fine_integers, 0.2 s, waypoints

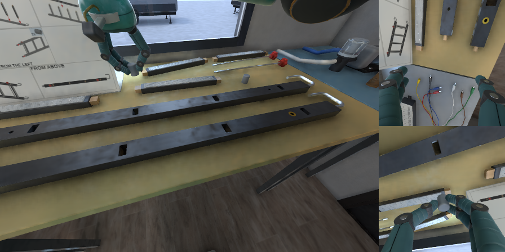R 548 36 101, 27 -6 -96, 23 97 1, 13, tips 0 -15 145, 12 15 146, -12 16 147. L 428 478 162, 21 7 -98, -97 -9 -21, 126, tips 0 75 145, 12 -74 147, -12 -74 147. Base. Head -15 48. Camera 184 -20 241, 65 -17 -74, -26 -97 0
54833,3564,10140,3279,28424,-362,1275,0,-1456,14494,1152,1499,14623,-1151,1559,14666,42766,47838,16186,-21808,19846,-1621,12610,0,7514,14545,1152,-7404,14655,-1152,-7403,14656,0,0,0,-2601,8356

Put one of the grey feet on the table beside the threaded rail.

52236,8195,9740,2906,28462,-309,0,0,-359,14076,1151,614,14322,-1151,574,14339,42740,47850,16181,-21808,19849,-1634,12610,0,7516,14544,1151,-7410,14652,-1152,-7410,14652,15,-5,4,-2593,8350
